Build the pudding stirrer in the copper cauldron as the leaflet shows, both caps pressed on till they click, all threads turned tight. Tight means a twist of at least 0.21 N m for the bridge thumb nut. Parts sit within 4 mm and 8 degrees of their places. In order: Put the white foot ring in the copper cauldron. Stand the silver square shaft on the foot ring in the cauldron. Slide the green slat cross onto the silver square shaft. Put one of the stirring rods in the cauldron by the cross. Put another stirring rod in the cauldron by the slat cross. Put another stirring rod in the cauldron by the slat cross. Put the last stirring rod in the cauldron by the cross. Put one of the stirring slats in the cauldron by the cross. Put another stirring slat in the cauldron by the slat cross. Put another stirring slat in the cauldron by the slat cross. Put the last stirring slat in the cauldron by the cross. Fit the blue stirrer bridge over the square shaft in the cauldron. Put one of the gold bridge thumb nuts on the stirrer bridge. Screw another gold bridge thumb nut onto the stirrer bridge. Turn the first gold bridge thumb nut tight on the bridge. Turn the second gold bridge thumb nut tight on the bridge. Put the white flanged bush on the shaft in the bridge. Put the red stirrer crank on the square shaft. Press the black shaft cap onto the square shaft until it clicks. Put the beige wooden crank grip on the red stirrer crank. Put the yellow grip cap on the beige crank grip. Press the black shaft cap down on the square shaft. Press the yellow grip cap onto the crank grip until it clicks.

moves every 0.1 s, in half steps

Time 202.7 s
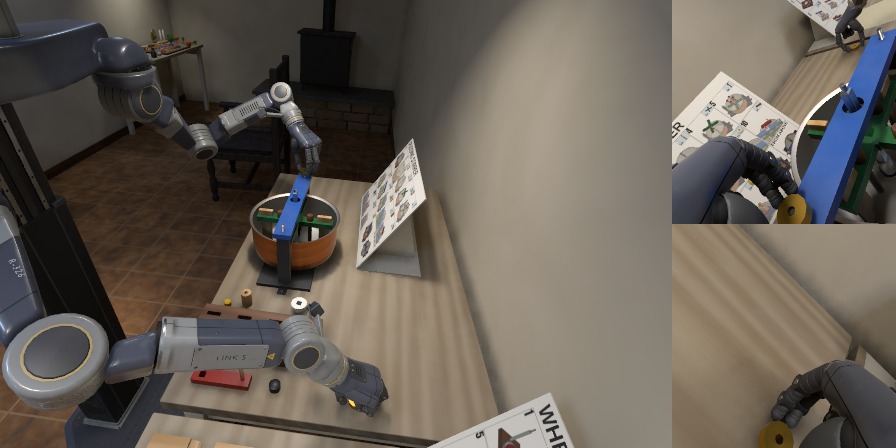C535 R523668340500600500600500507034t515521624i524569626m507571626r490540566l479539559e427594309 L485621497507599486431515571032t516478624i524429627m506432626r490457556l478458551e400609509

R497500499t500504500i500494500m500494500 L498488497506500503500t499506500i500493499m500489499r500503504l500501503
Rt500504500i500494500m500494500 L499480494513500506500t499503500m500493500r500502506l501502506
Rt500505500i500494500m500494500 L498474492518500508500l501501503
Rt499500500i500499500m500494500 L499476494516500507500i499501500r500500502
Ri500500499m500497499 L497484495510500506500r500500502l500500502
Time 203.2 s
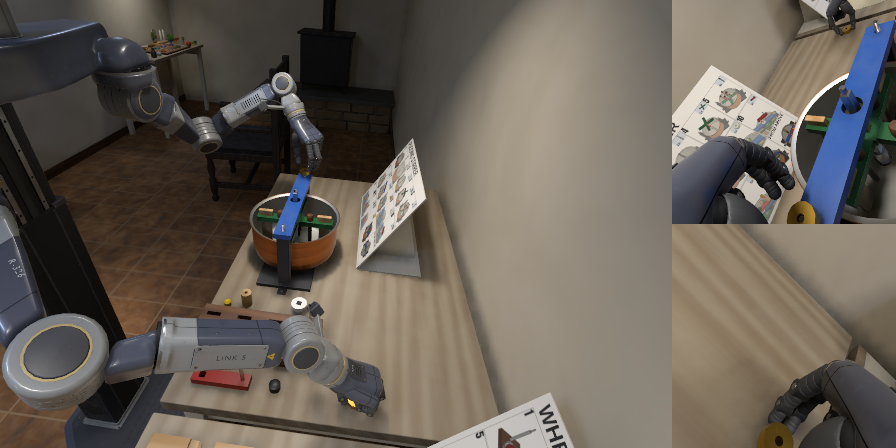C535 R523668340500600500600500507026t515523625i524564626m507564626r490540566l479539559e427594309 L485616497501600499431502572044t515483624i524423626m506423626r490460562l479460556e403604512

R497490499t500507499i499495499 L498492497r500500502
R497480499t501513497i499493498m500497498r500500497l500500498 Lr500500502
R497464499t501511498i499494499m500498499l501500497 L497498499500500500500r500500502l500500502
R497456499t501509498r500500497 Lr500500502
R497460499t501509498i499494498m499497498r500500497l501501497
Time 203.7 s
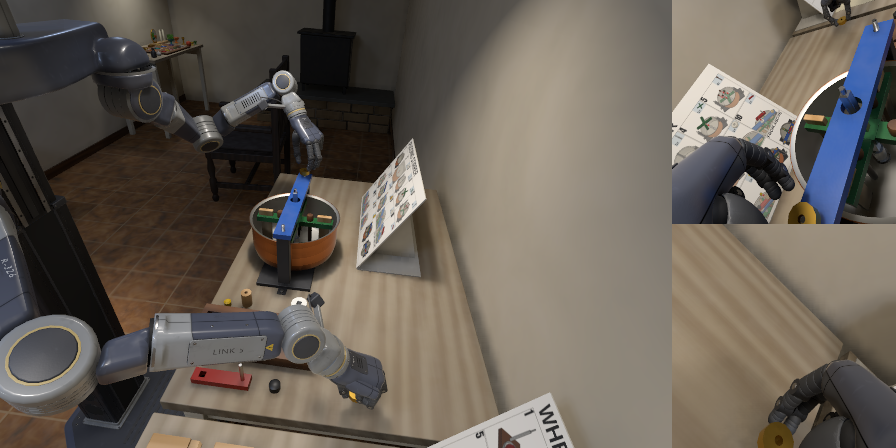C535 R523661340500600500600500507025t515524625i524564626m507564625r490540563l479539557e426592306 L485615497500600500431500572044t515483624i523424626m506423626r490460566l478460559e404603513

R499472498t501510498i499493498m499496498r500500497 Ll501501501
R499486498t502511498r500500497l500500498
Ri499493498m500496499r500500497l500500498
Rl500500498
Rr500501498l500501498
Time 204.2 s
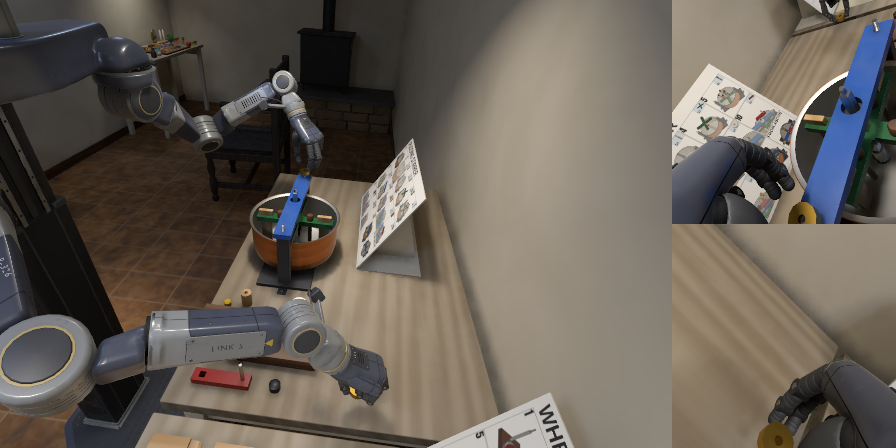C535 R523658340500600500600500507024t515524625i524563626m506563625r491540559l479540553e426591305 L485615497500600500431500572044t515483624i523424626m506423626r490460566l479461560e404603513

R497498502
R491492512500498500500e503492498
R482484524500494500500t501512497i499492498m500497499r499501499l500501499
R472470544500490500500
R462460561503486501500
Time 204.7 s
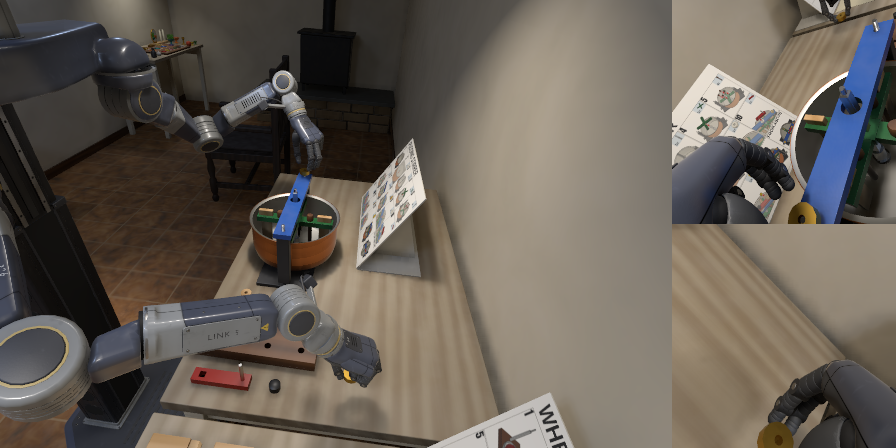C535 R518654348500600501599500513024t515525624i524563626m506563625r490541557l478541552e426589304 L485615497500600500431500572044t515483624i523424626m506423626r490460566l479461560e404604513

R456454572503484501500r500501499l500501499
R454452577503482501500e507482496
R454452577503482501500e512478500
R454452577501482502500t501511498r500502499
R454452577503482501500
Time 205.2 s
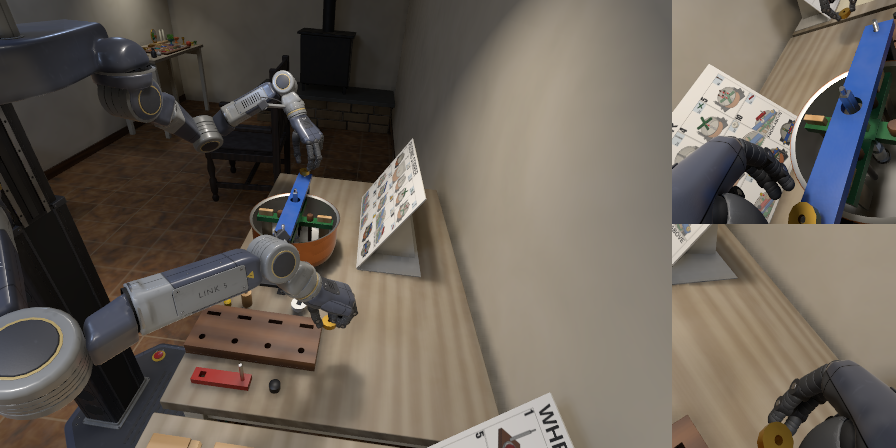C535 R507641369500600502596500529024t515525624i524563626m506563625r490543556l478542551e427585303 L485615497500600500431500572044t515483624i523424626m506423626r490460566l479461560e404603513

R454452577503482501500
R453452575503482501500e521482516
R454452577503482501500e525476520
R455452574501484502500e526480524
R454452577501482502500e529478530
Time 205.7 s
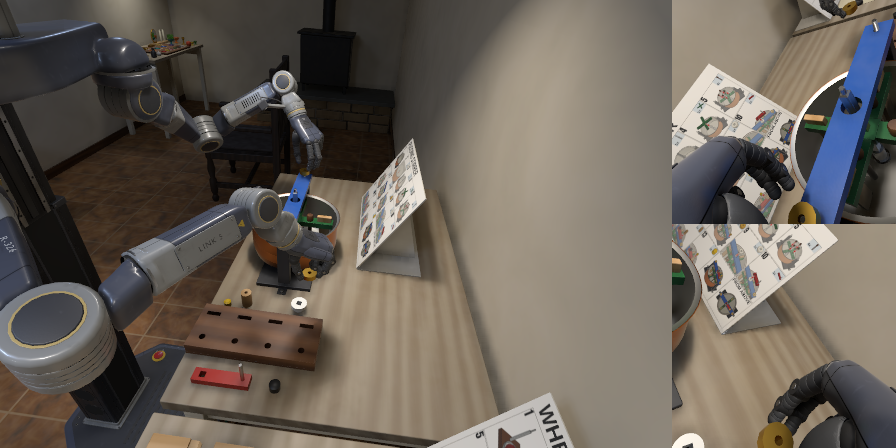C535 R496629389499600504590500543024t515524625i524563626m506563625r490543556l478542551e432581307 L485615497500600500431500572044t515483624i523424626m506423626r490460566l479461560e404603513

R454452577503482501500e528478532
R455452574503482501500e527478535
R453452575503482501500e527480540
R453452575503482501500e529478546
R455454574502484503500e528476549
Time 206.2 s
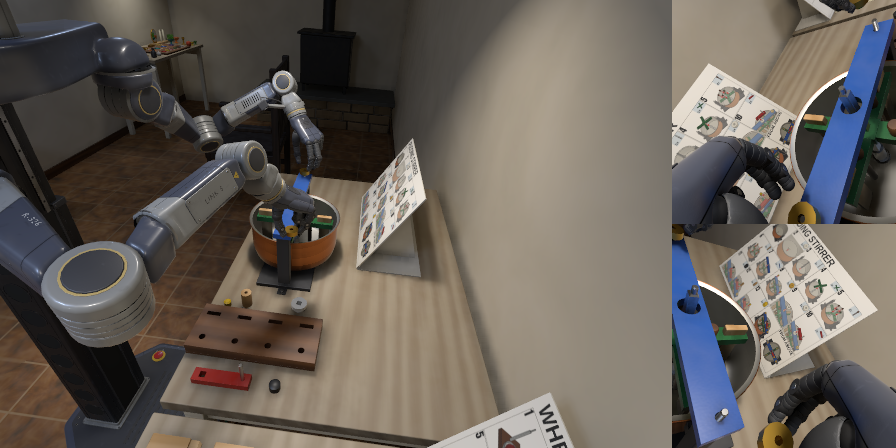C535 R483615413497600505581500559024t515524625i524563626m506563625r490543556l478542551e440574317 L485615497500600500431500572044t515483624i523424626m506423626r490460566l479461560e404604513

R460458567501484502500e523478544
R471478547503488501500e515488533
R482496524503494501500e507502519
R492502507e502504508
hold
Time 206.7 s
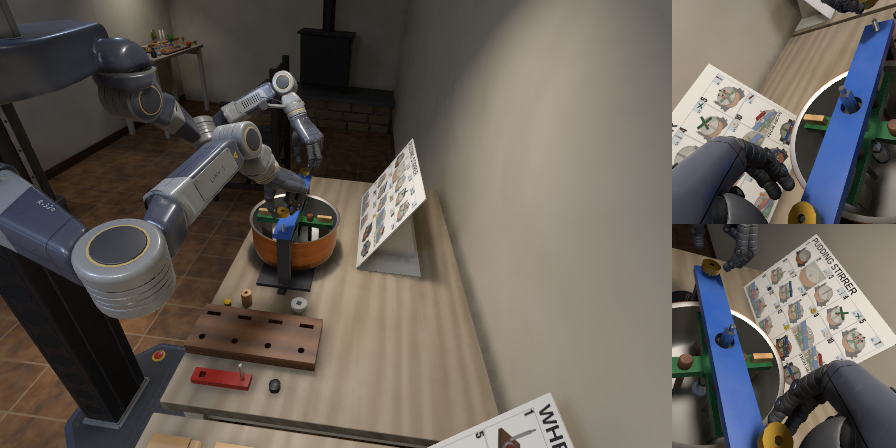C535 R477612422495600506576500565024t515524625i524563626m506563625r490543556l478542551e444572325 L485615497500600500431500572044t515483624i523424626m506423626r490460566l479461560e404604513

hold
hold
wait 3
R498498497
Rt502511497i498491497m500497499
hold
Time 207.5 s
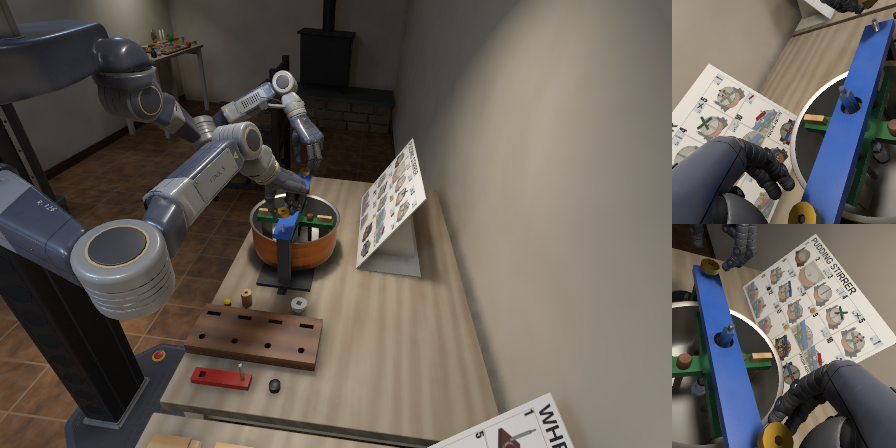C535 R478612422495600506576500565024t515524624i524563626m506563625r490543556l478542551e444572325 L485615497500600500431500572044t515483624i523424626m506423626r490460566l479461560e404604513

hold
R497508499499500498500
R495518499498500497500
R495524499498500497500
R496524498
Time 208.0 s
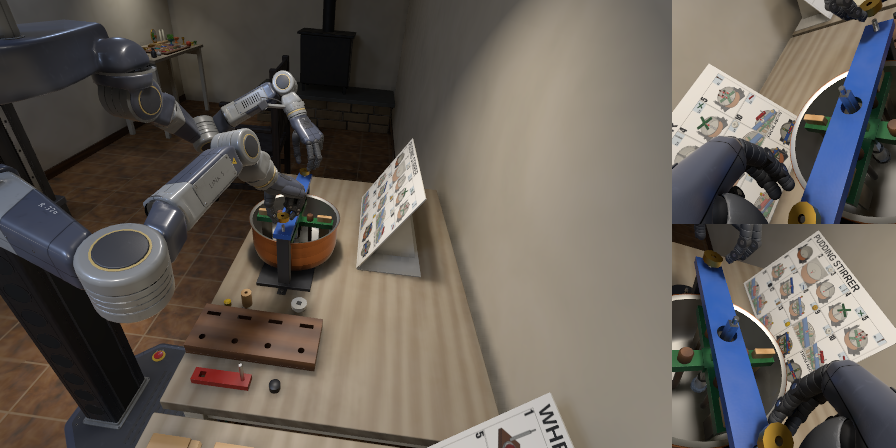C535 R477616422497600505576499565024t515524624i524563626m506563625r490543556l478542551e444573325 L485615497500600500431500572044t515483624i523424626m506423626r490460566l479461560e404604513

R496522498
R499518498
R497518499
R497516499500506500500
R496508498498544501500e503526529
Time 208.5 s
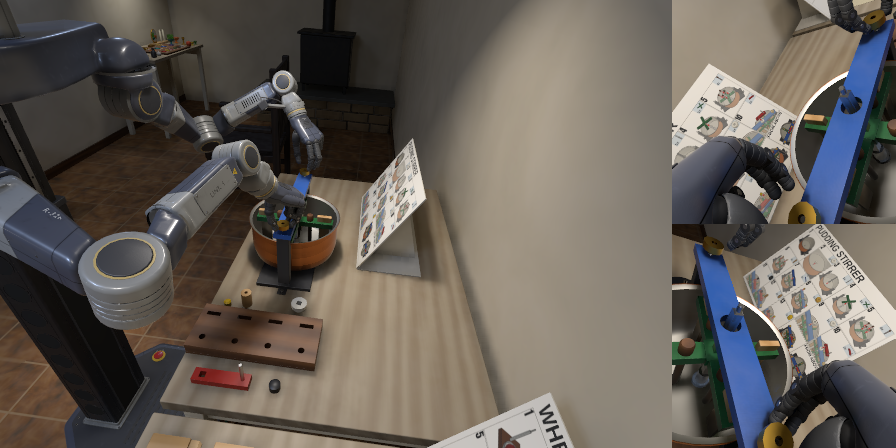C535 R477621422497600504580500560024t515524624i524563626m506563625r490543556l478542551e443577325 L485615497500600500431500572044t515483624i523424626m506423626r490460566l479461560e404604513

R496502498498586504500
R497500499498606504500
R497500499497602502500e519486593
R497498499497564502500
R497498499498522501500t504512498m500498500
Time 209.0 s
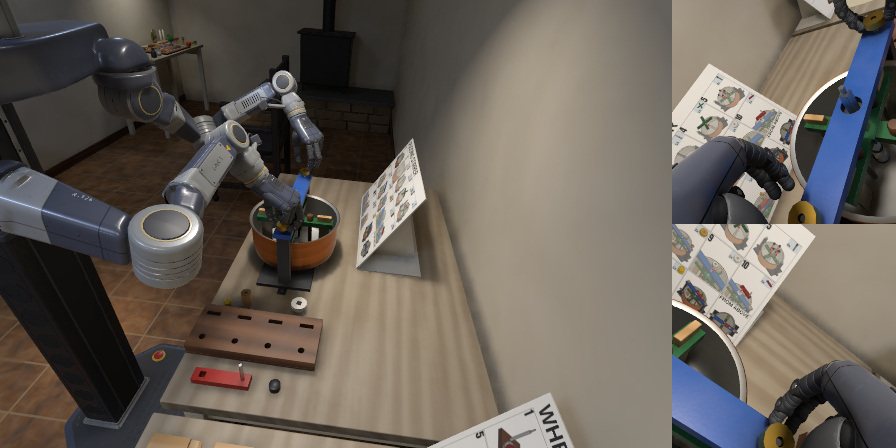C535 R477621422498600504599503489024t513524624i524562625m506563625r490543556l478542551e447578344 L485615497500600500431500572044t515483624i523424626m506423626r490460566l479461560e404604513

hold
hold
Rt503509498i499494498 L497512499
Rt501503500i500498500m500499500 L497526499
Rt500499500i500501500m500501500 L497532499
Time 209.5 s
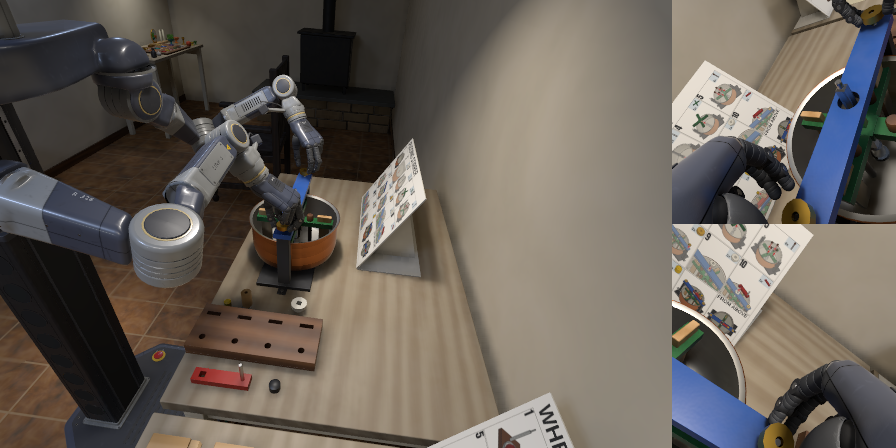C535 R477621422498600504599503489025t514523624i524563626m506563626r490543556l478542551e447578344 L485618497500600500431500572044t515483624i523424626m506423626r490460566l479461560e403605512

R499500503500498500500t500498500i500502500m500502500 L501530497500498500500e494508494
R514502513496488498500t500497500i500503500m500504500 L523516496500488500500
R531504521493476495500t500496500i500504500m500505500 L541504495500476500500
R538502522494472494500t501494500i500512500m500511500r500498504l500498503 L544500493500472500500
R536500514498472497500t501497499r500499503l500499503e502490496 L539498491502470499500
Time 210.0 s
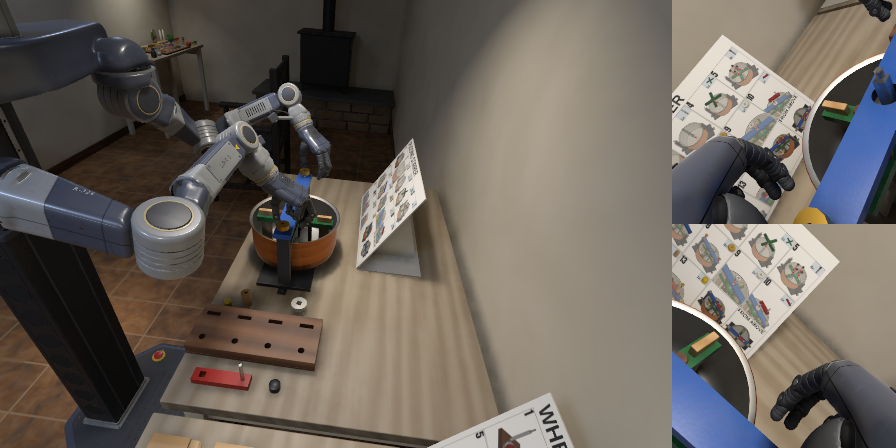C535 R483622427500600500600500507047t515510625i524572626m506573626r490542558l478541552e447577346 L493623496500600499419500559048t514487625i523424626m506423626r490460566l479461560e405606510

R533500502500470500500t501501499r500498507l501498506e501492481 L528498481502470499500t500495500
R530498487500470500500t500505499r500499504l500499502e499496470 L517496474499470498500t501494500
R521498476502470499500t497507500r500500504l501498503e497500463 L504496470499470498500t503494500
R510498469501470497500t492507500r500500502l501499503 L490496471500470500500t504497500
R494500466500470500500t489502500r500500502 L477498476500470500500t506500500
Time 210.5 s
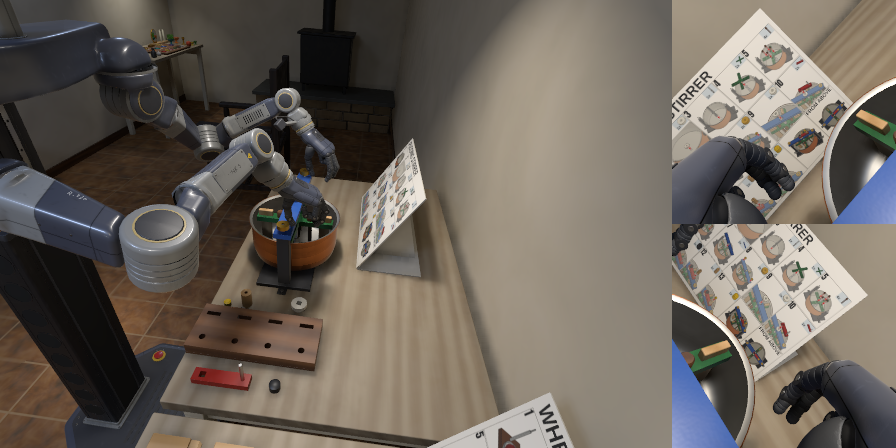C535 R489622425500600500594500534040t520522624i524577626m506576626r490541564l479539558e447575339 L496622491500600499406500534038t512477624i523424626m506423626r490460566l479461560e406609508

R479502468500470500500t489496500r500500502 L467498487500470500500t506504500
R467502480500468500500t492492500r500500502l500500501 L463498503500470500500t505507501
R460500495500468500500t496492500r500499501 L464500521500470500500t502508501
R461498509500470500500t502499501r500499501 L473500534500470500500t500509501e478508499
R465500520500472500500t504502501 L485500539501470502500t498506500e486500504
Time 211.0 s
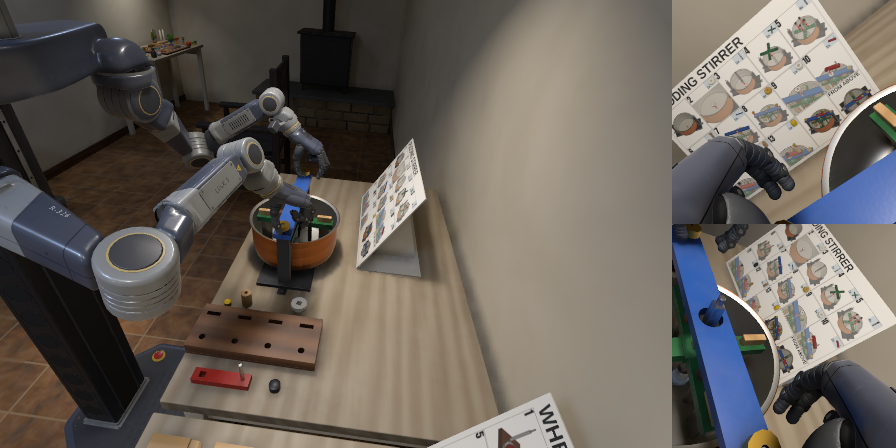C535 R481622422500600500580500559047t511514624i524577626m506576626r490540566l479539559e444578330 L489622494500600499400501506045t522484625i523424626m506423626r490460566l479461560e399614505

R476500526500472500500 L497500539503474501500t495504500
R482500533501470502500t505504500 L509500536502480499500t493501500
R493498536503470501500t506506500e507494519 L522498526500488500500t493497500
R505498536502470499500t506508500 L532498516t494494500
R519498528502472499500t503510500 L536498498t496491499
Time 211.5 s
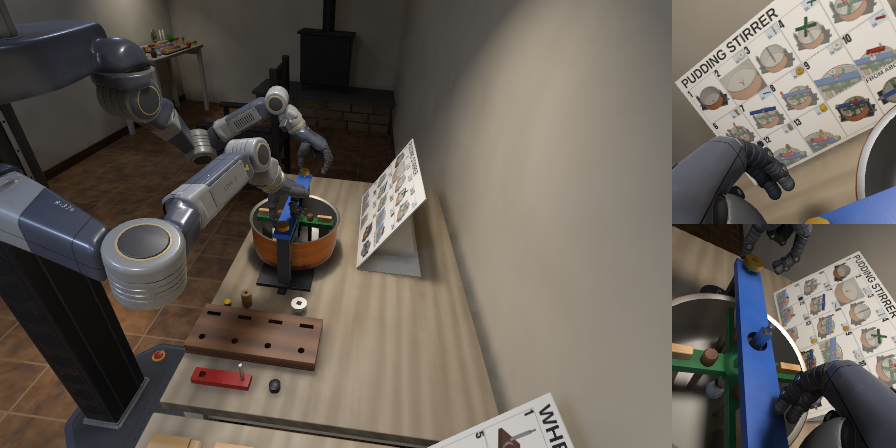C535 R479622431500600500561500580049t519513625i524577626m506576626r490540566l479539559e445577333 L493623502500600500400500493050t512489625i523424626m506423626r490460566l479461560e401612506

R525498516500472500500t499511499 L533498481t500490499
R525498499500470500500 L519498468t502493499
R522498485502470499500t495505499 L504496459t505495500
R515498473502476499500t494500500 L488496459t506497500
R504498467500482500500t496498500 L473498465t507502501
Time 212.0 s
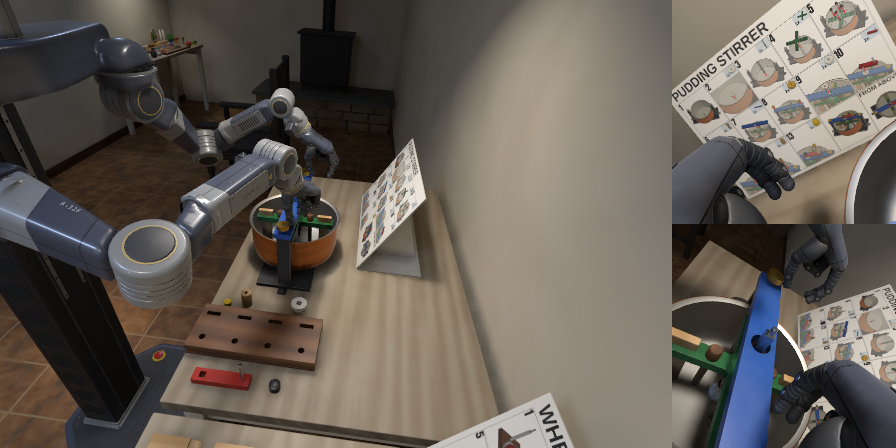C535 R485622430500600500539500592036t516526624i524577626m506576626r490540566l479539559e445578334 L496622494500600500400500493035t512473623i523424626m506423626r490460566l479461560e405612505

R491500464500490500500t497494500 L462500483t506506502
R478498469t499494501e492502470 L458500499t504510502e470510496
R468498481t501493501e493500476 L462500518t501512502
R462498494t503494501e496500486 L471500530t497512501
R465500511t504496500 L490500538t494509501
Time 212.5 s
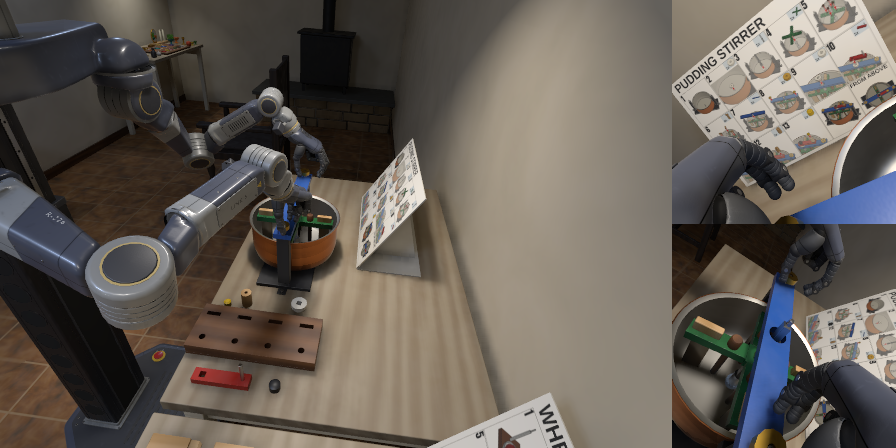C535 R478622424500600500536500593046t511515624i524577626m506576626r490540566l479539559e443579327 L489622496500600500400500493047t522486625i523424626m506423626r490460566l479461560e399615504

R470500524t506499500 L506500538t491505500
R483500535t506502500 L521498529t491499499
R500498537t505505500 L531498517t493494499
R518498531t503508500 L534498499t496491499
R528498521t500509500 L528498481t499492500
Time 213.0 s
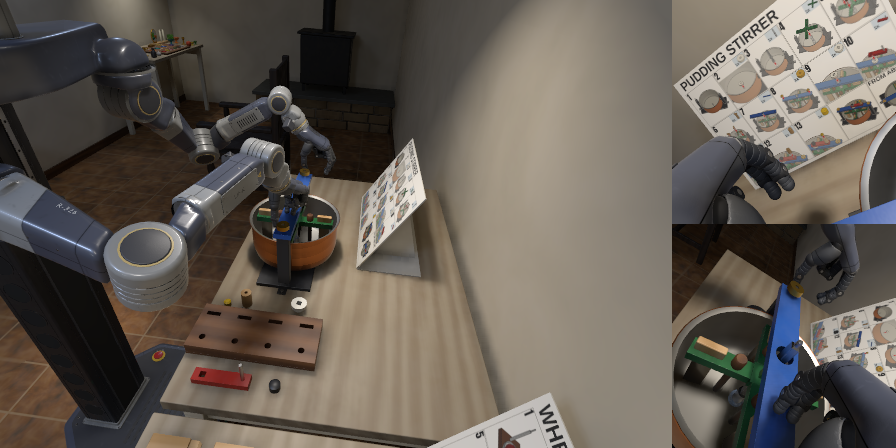C535 R477622433499600500536500593049t521513625i524577626m506576626r490540566l479539559e445579334 L495622501500600499400500493048t510486624i523424626m506423626r490460566l479461560e403612506

R534498503t497509500 L516498468t502493500
R538498485t494507500 L504498463t505495500
R530498471t492502500e499496491 L489500460t508497500
R516500460t491498500e497496479 L475500464t509502501
R498500460t493494500 L462500478t509507502
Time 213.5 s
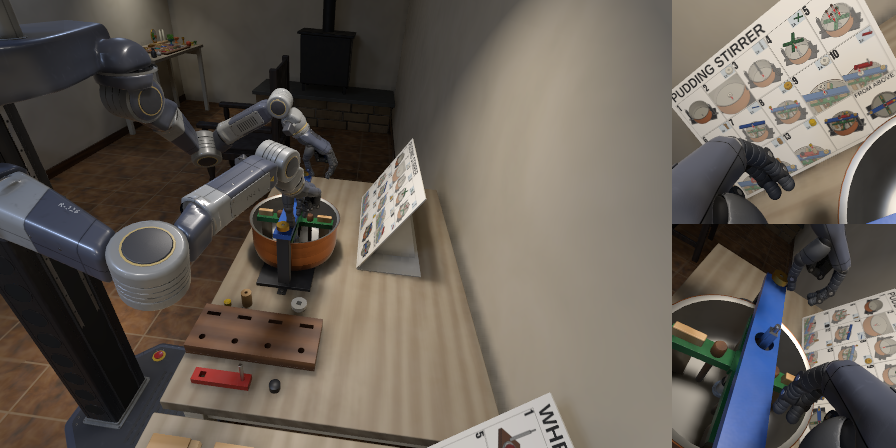C535 R484622430500600500536500593035t516526624i524577626m506576626r490540566l479539559e445578333 L496622494500600500400500494034t513472622i523424626m506423626r490460566l479461560e405613505

R482500464t496491500 L457500497t506511502
R469498479t499492500 L462500518t502512502e470506501
R463498496t501494500 L472500532t498511501
R466498513 L488500539t495509501
R474500522t504499501 L504500539t492505500
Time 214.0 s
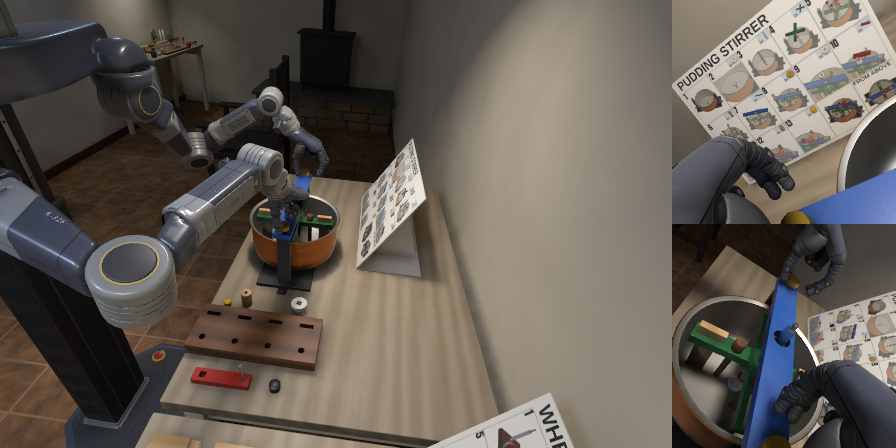C535 R477622426500600500536500593050t509512624i524577626m506576626r490540566l479539559e443579328 L489622498500600499400500493052t521490625i523424626m506423626r490460566l479461560e398614505

R486500531t506502501 L521500529t492499500
R499500538t506506501 L531498517t493494499
R516498532t505510500 L532498500t495491499
R529498522t501512500 L529500483t499489499
R537498504t497511499 L520500470t502489499
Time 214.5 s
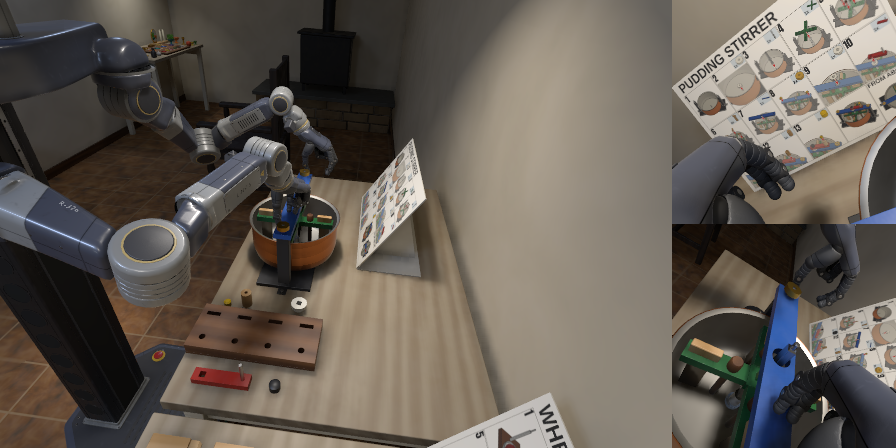C535 R479622434499600500536500593045t521517625i524577626m506576626r490540566l479539559e445579335 L496623500500600500400500493048t508486624i523424626m506423626r490460566l479461560e404611506

R539498487t494508499 L508498461t505491500
R530500471t493503499e499494491 L489498458t508494500
R516500460t493499500 L472498463t509499501
R498498460t496496500 L461500481t509505502
R477498465t498493501 L456500500t506508502e470512496
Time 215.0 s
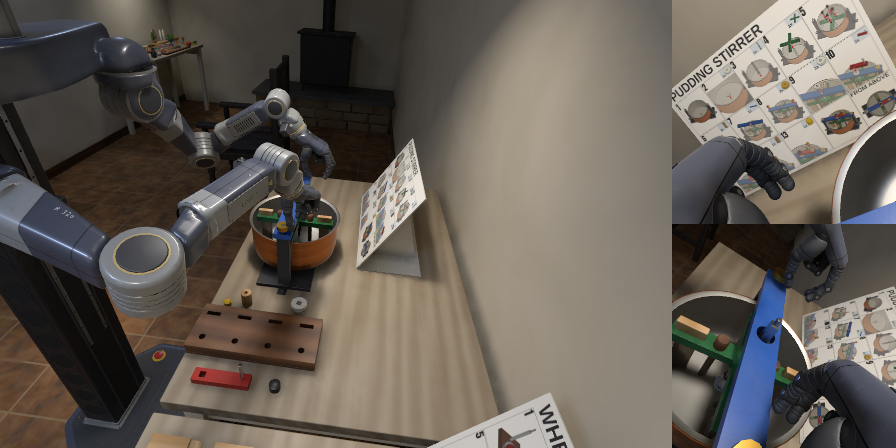C535 R484622426500600501536500593039t512523624i524577626m506576626r490540566l479539559e444579331 L493622492500600500400500494035t519474623i523424626m506423626r490460566l479461560e403613504

R464498470t501495501 L450502517t502510502e462512499
R457502474t503495501 L449502527t498510501
R471502482t503497501 L465502520t495509501
Rt502499500 Lt495503500
Rt501500500 L497500499t496499500
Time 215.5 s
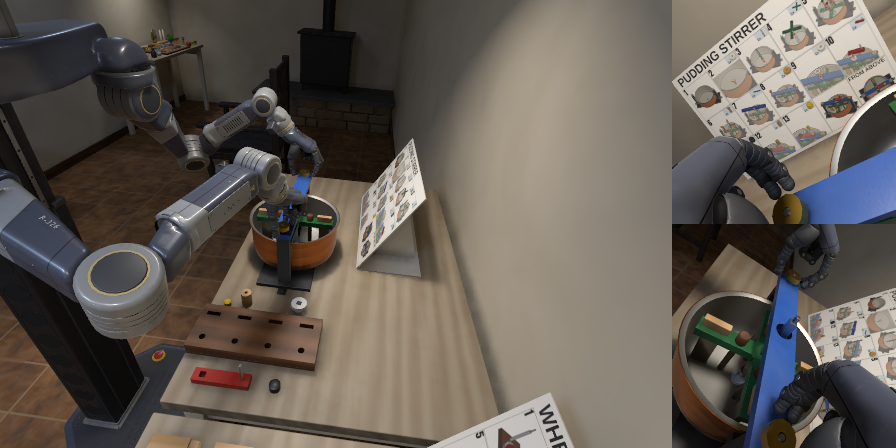C535 R477623422500600500536500593045t515517625i524577626m506576626r490540566l479539559e441580324 L485623497500600500400500493046t517485625i523424626m506423626r490460566l479461560e395616503

hold
hold
hold
R496496500
hold
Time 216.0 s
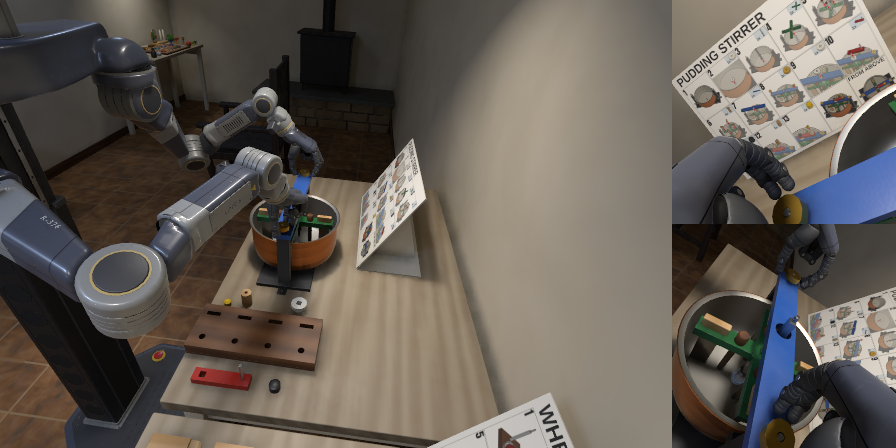C535 R477622422500600500536500593044t515517625i524577626m506576626r490540566l479539559e442580324 L485623497500600500400500493044t515483625i523424626m506423626r490460566l479461560e395616503

L497498499
R498498497
hold
hold
R491498521 L515496514
R487496545 L533494529
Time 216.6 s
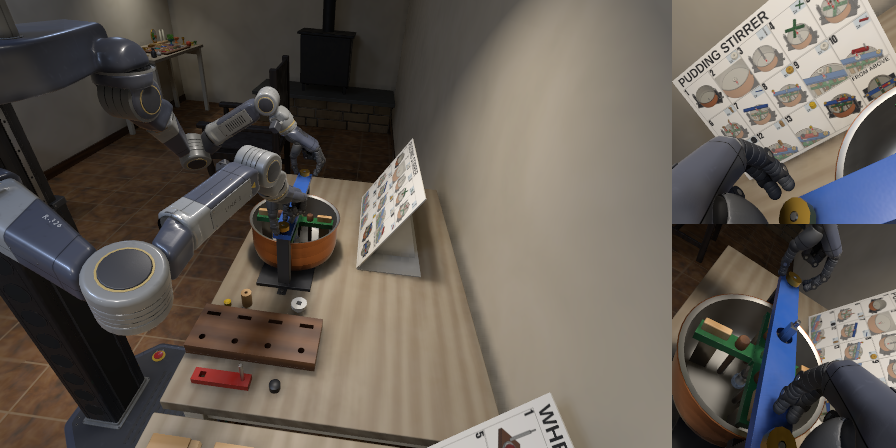C535 R476622425500600500536500593045t515517625i524577626m506576626r490540566l479539559e442580326 L487622499500600500400500493044t515483625i523424626m506423626r490460566l479461560e396615504

R491496549 L538496526
R502498540e512488532 L536498514
R517498529t499507500e511488531 L534498494t501496500
R528498516t497508499 L532498479t502496499
R535498501t495508499 L519500466
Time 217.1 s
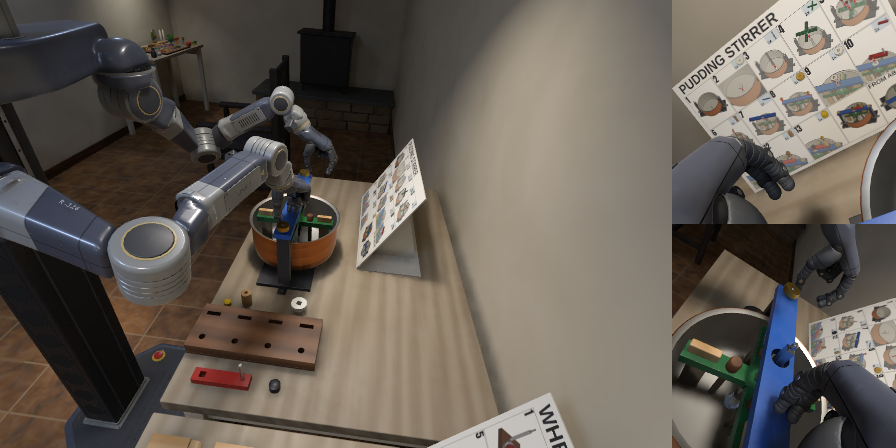C535 R479622434499600500536500593043t520518625i524577626m506576626r490540566l479539559e445578335 L497622500500600500400500493043t512482624i523424626m506423626r490460566l479461560e404611507

R538500485t493505499 L504498459
R527500471t493501500 L487498457t505501500
R512500461t494498500 L472500463t506504501
R492498463t499496500 L458500480t506507501e474512494
R479496468t501495501 L453500499t503508502
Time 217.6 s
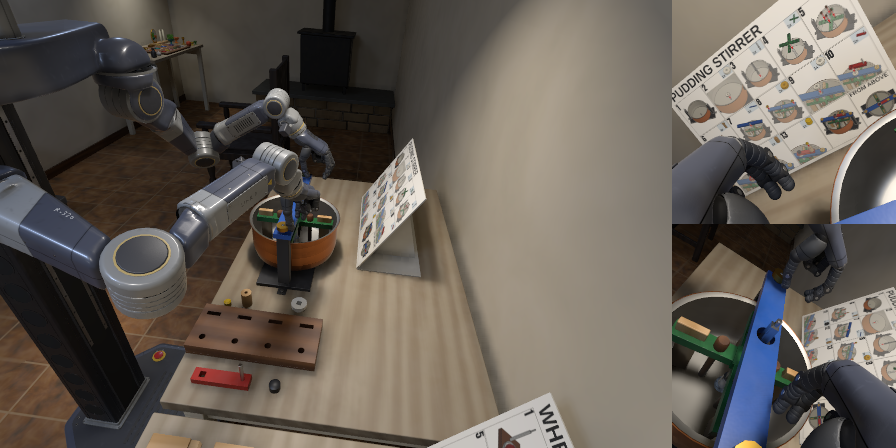C535 R484622426500600501536499593041t511521624i524577626m506576626r490540566l479539559e444579331 L492622492500600500400500494039t520478624i523424626m506423626r490460566l479461560e403613505

R468498481t503496501 L460500519t500509501
R463500496 L472500532t497506501
R467500510t505499500 L491498537t496503500
R472500523t507501500 L508500534t495501500
R484498532e510490525 L522498526t495498500
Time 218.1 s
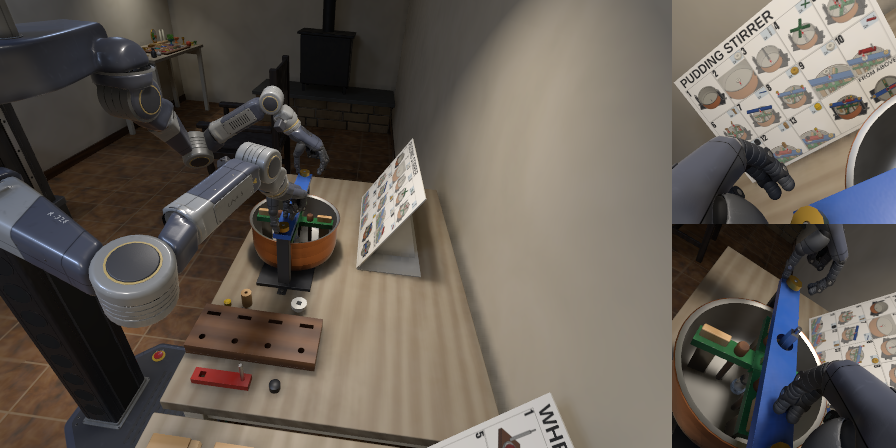C535 R476622427500600500536500593051t514511625i524577626m506576626r490540566l479539559e443580329 L489622501500600500400500493050t516488625i523424626m506423626r490460566l479461560e398614505

R499498538t506507500 L531498514t497496500
R515498533t503509499 L535500496t499495500
R528498521t499510499 L532500479t500495499
R534498503t496508499 L519498466t502495499
R534498487t495504500 L504498459t504497500
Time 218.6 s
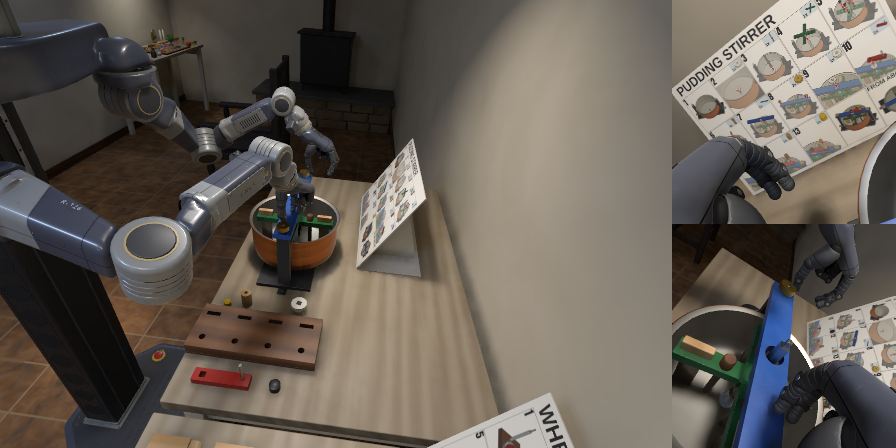C535 R481622433499600500536500593039t521522624i524577626m506576626r490540566l479539559e445578336 L497622498500600500400500493042t510480624i523424626m506423626r490460566l479461560e405611506

R526498473t494500500 L487498457t506499500
R513498462t494497500 L470498464t507503501e485512495
R494498462t496495500 L458500480t506507501e475512496
R479500468t497492501 L453500499t503509501
R467500480t500491501 L448500518t500510501
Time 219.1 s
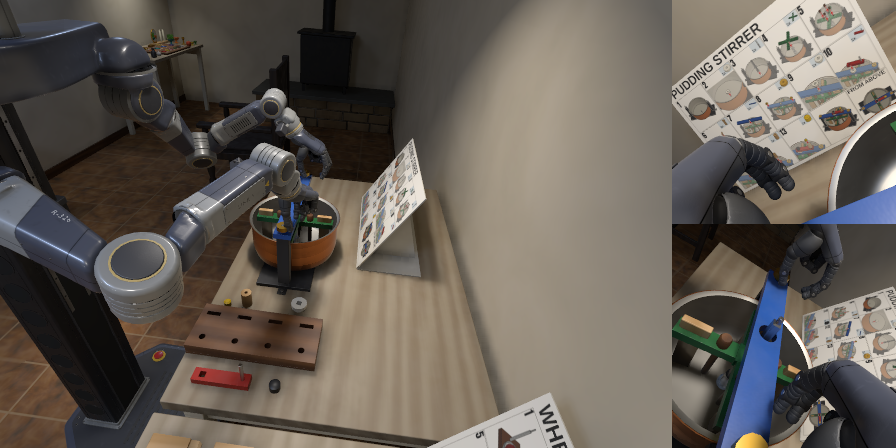C535 R482622425500600500536500593042t511520624i524577626m506576626r490540566l479539559e444580330 L490622493500600500400500494041t520480624i523424626m506423626r490460566l479461560e401614504

R462500494t502493501e495500484 L449502527t497509501
R465498511t504496501e502494499 L468502521t496504500
R470498524 Lt497499500
R484498532t507502501 Lt498497500
R498498536t506506500
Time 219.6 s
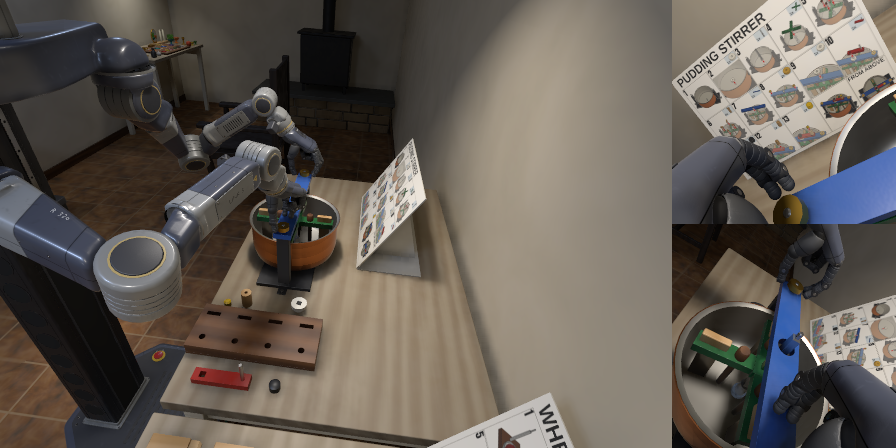C535 R476622429500600500536500593054t516508625i524577626m506576626r490540566l479539559e444579330 L485623496500600500400500493045t516484624i523424626m506423626r490460566l479461560e395616503

R514498531t504510500 L497498499
R527498523t500512499
R536498507t497512499
R538498490t494508499
R528498472t492503499
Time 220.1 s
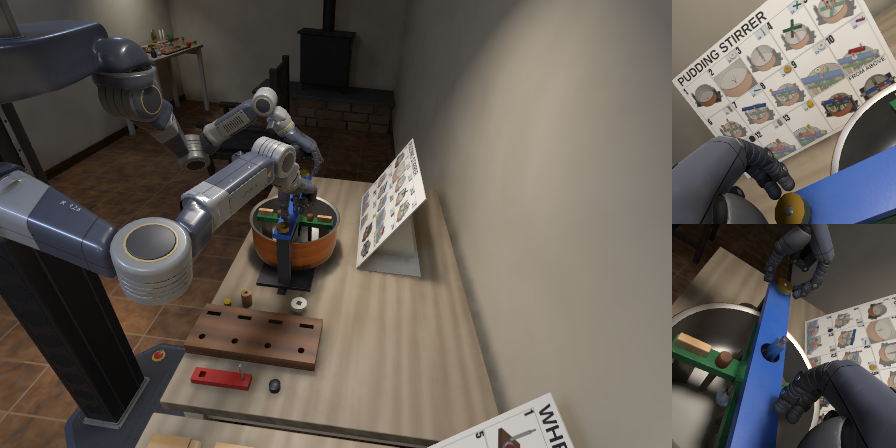C535 R483622432500600500536500593038t518523624i524577626m506576626r490540566l479539559e445579336 L485623497500600500400500493044t515483625i523424626m506423626r490460566l479461560e395616503

R516500463t493499500
R497500463t495496500e495496471
R480498465t497493501e492498466
R465500467t499492501
R455502470t502493501
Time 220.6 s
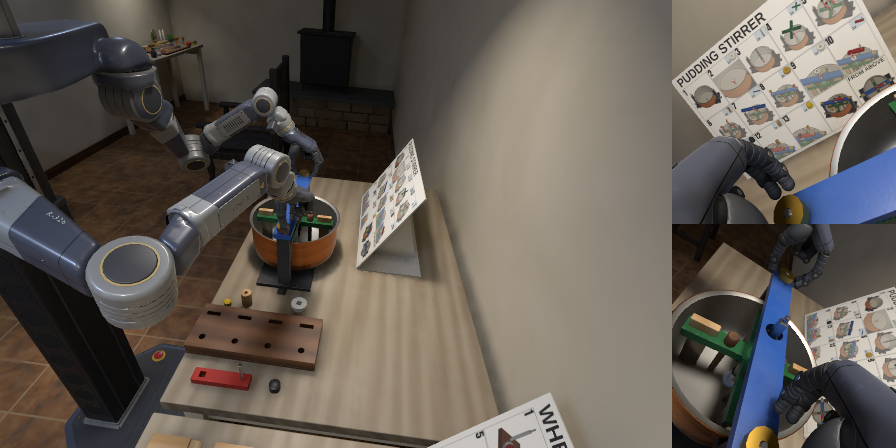C535 R479622423500600500536500593043t511519624i524577626m506576626r490540566l479539559e443579327 L485623497500600500400500493044t515483625i523424626m506423626r490460566l479461560e395616503

R468500481t504495501
Rt503499501
Rt502501500
hold
hold
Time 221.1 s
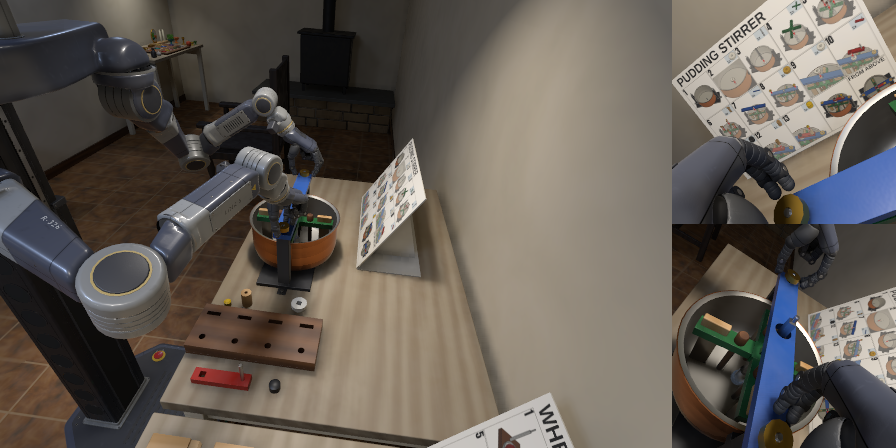C535 R477622422500600500536500593044t515518624i524577626m506576626r490540566l479539559e442580324 L485623497500600500400500493044t515483625i523424626m506423626r490460566l479461560e395616503

hold
Rt500505500i500494500m500494500 Lt500495500i500506500m500505500
hold
Ri500494500m500494500 Lt500495500i500506500m500506500
Rt500504500i500494500m500494500 Lt500495500i500506500m500506500
Rt500504500i500494500m500494500 Li500506500m500505500
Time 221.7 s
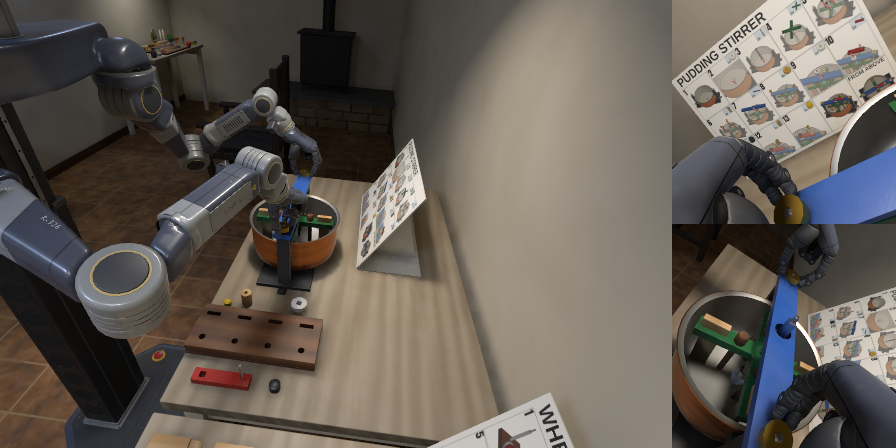C535 R477622422500600500536500593032t515523624i524569626m506569626r490540566l479539559e442580324 L485623497500600500400500493032t516477625i523431626m506430626r490460566l479461560e395616503

Rt500504500i500494500m500494500 Lt499495500i500501500m500506500
Rt500504500i500498500m500494500 Lt499495500m500506500
Rt501505499i499496499m500497499 Lt500495499i500500499m500501499
Rt502517495i498491497m500492496r500500498l500501498 Lt500494498i500507498m500504498l500500499
Rt503526491i498486495m500488493r500500497l501500497 Lt501483495i499513497m500509496r500500497l500500498
Rl501500497 Lt502474491i498518495m500515494l501500497
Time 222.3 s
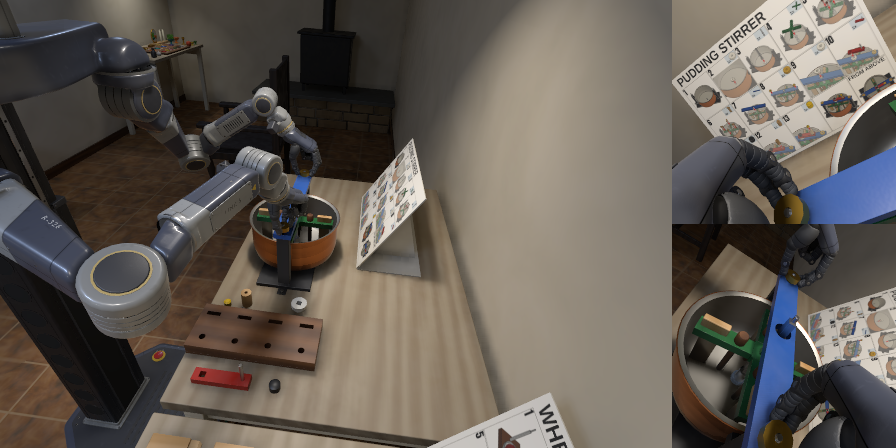C535 R477622422500600500536500593024t515526624i524565625m506565625r490540564l479539558e442580324 L485623497500600500400500493024t515472624i524432625m506434625r490460566l479461559e395616503

Rt502525492i498485496m499487495r500500497l501501497 Lt502479494i498514497m500511496r500500497
R496498498500520500500t502526492r500500497l500500498e498514504 L496498498500520500500t502480494i498512497r500500497l501499497
R496498498500556500500t502526491i498485495l500500498e490546515 L496498498500558500500t502477492i498514496m500511496r500500497
R497498499499584498500t503527491m499485494r500500497l500500498e484576540 L496498498500584500500t503475491i497515495m500512495r500500497l500500498
R499500498499600498500t504528490i497484495m500484493l500501498e485574562 L496498498500598500500t503472489i497517494m499514494r500500497l500500498
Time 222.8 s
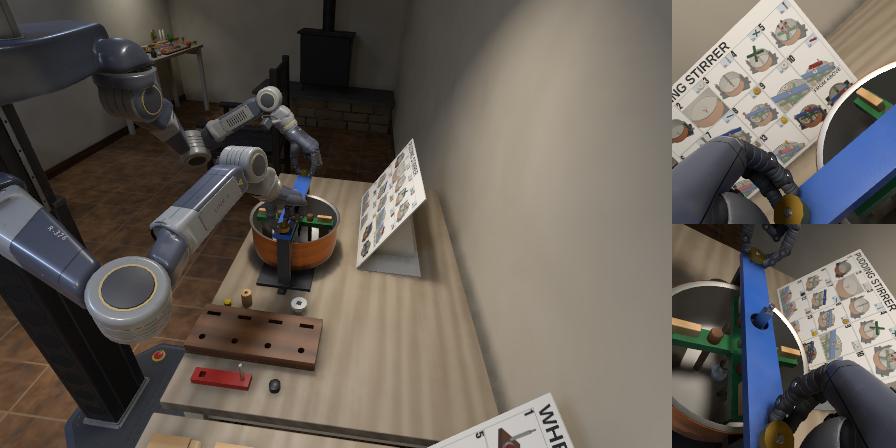C535 R477622422500600500567500574023t512527624i525564625m506565626r491540560l479539554e440590328 L485623497500600500404500529022t515472624i525433626m506435625r490460561l479461555e396612507

R500498496500598500500t507529490i497486496r500501497l500501498 L496498498500596500500l500500498
R500498496500560500500t509529490 L496496498499560498500t503473490r500499497l500499498
R500498496499520498500i497486495m498483493l500501499 L495496496499522498500l500499498
Rr499501498l500501499
hold
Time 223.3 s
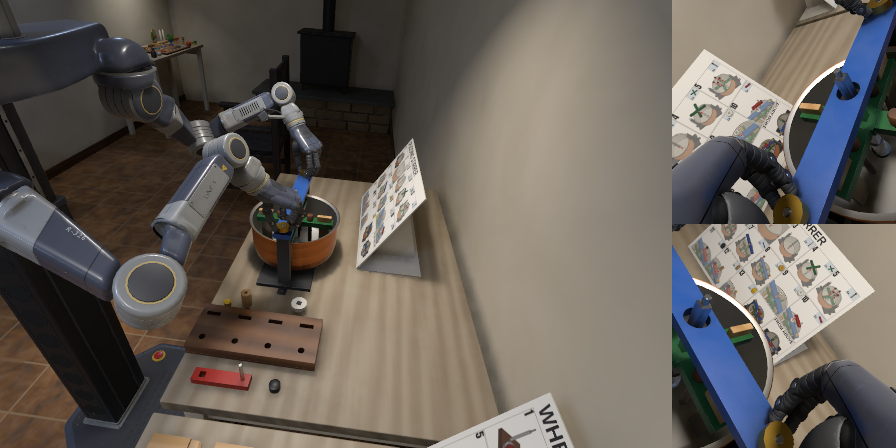C535 R477622422500600500593500536023t514526624i524564626m506564625r490541557l478541552e439595337 L485623497500600499427501569022t516471624i524433625m505435625r491459557l479460552e400607511

R498498497500510500500 L496498498500510500500t502473490r499499499l500499499
R498498497500544500500t507530489m500485493r500502499 L496498498501544502500
R498498497500570500500 L495498496501570502500
R498498497500550500500 L495496499500550500500r500498499
L495496499499518498500
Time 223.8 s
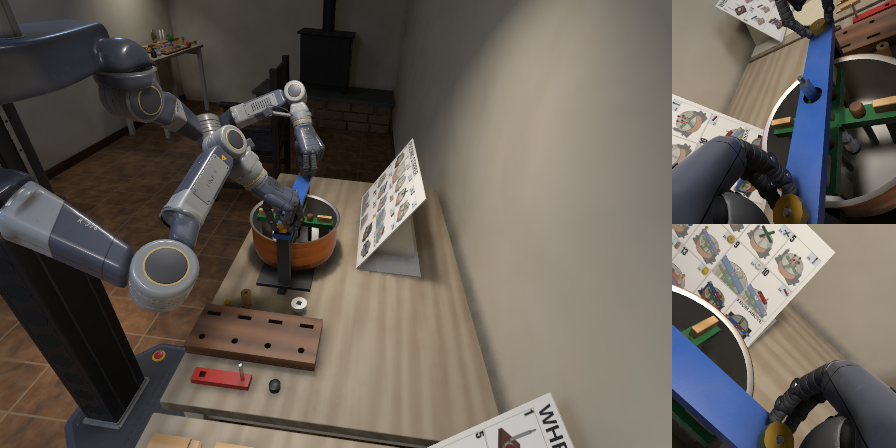C535 R477622422500600500600500502022t513526624i524563625m507565625r490543556l478541551e440595346 L485623497500600499455500590022t516471624i524433625m505435625r490458556l478459551e407601513

L494496497
hold
R498498497499510498500e505490509 L494496497501510502500
R498498497500546500500 L494498497501546502500
R498498497500570500500 L494498497500572500500e554446513
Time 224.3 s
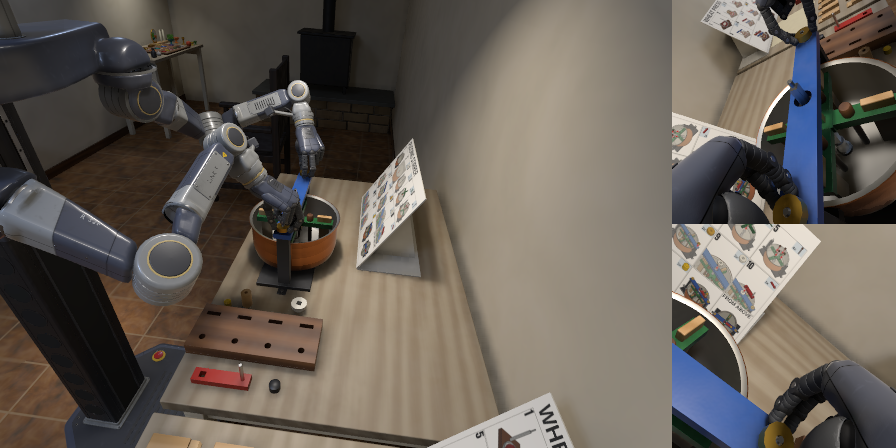C535 R477622422500600500599500486022t512526624i525563625m507565626r490543556l478541551e441594350 L485623497500600500470500595022t516471624i524434625m504435625r490457556l478459551e410599514

R498498497499550498500t510530489 L495496499500550500500
L494496497500518500500t500473490
R496498493500504500500t514530489i497488496m499483493
hold
Rt515530489 L492496498501512502500t497473490e507484505
